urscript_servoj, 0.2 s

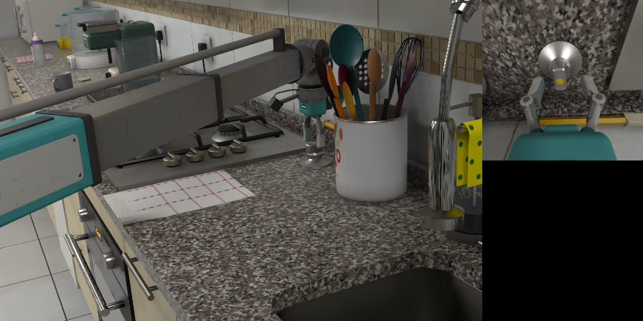R joints 56 278 274 0 -90 34, 620 -860 53, 0 0 -100, 100 -1 0, 48. Torso joints 648. Camera -632 -172 486, 88 -36 -31, -40 -91 -8
servoj([0.9861, 0.278, 0.274, 0.0001, -1.5717, 0.5901])
rq_move(79)
set_torso([0.648])

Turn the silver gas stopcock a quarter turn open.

set_torso([0.641])
